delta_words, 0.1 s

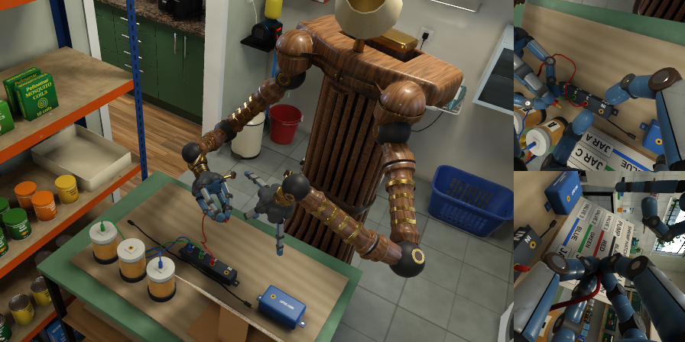R -1 1110 1051, 48 30 -83, -51 -68 -53, 7, tips 0 -15 179, 13 0 179, 0 12 180, -14 -1 181. L 130 1067 1034, -25 87 44, 87 0 50, 28, tips 0 24 163, 146 0 157, 0 -24 163, -146 0 158. Base. Camera 1364, 7 65 76, 99 -11 0

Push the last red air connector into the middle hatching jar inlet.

R left 11 up 1 away 4 tipaway 3 cw 1 close 7t500519488i473498482m501471480r531501479 L left 4 down 5 near 6 tipaway 1 ccw 1 tipleft 2 open 1t500500500i500500499m500499500r500500500 B500500500
